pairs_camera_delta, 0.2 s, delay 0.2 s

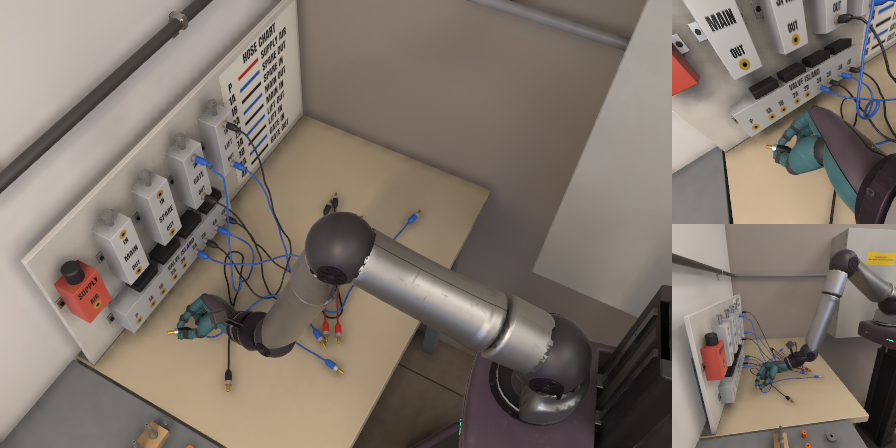R -303 208 1350, -78 50 38, -22 -78 58, 1, tips 16 35 124, 16 58 125, 7 45 63, -10 43 56, -21 41 51. Base. Camera 1280, 0 -59 -80

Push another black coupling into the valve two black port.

position x=+0 y=-38 z=+26 rotation rx=+0.5 ry=+14.7 rz=+16.5 grip=-1 thumb thumb_x=+2 thumb_y=+16 thumb_z=-6 index index_x=+2 index_y=-14 index_z=-5 middle middle_x=+0 middle_y=+0 middle_z=+0 ring ring_x=+0 ring_y=+0 ring_z=+0 little little_x=+0 little_y=+0 little_z=+0
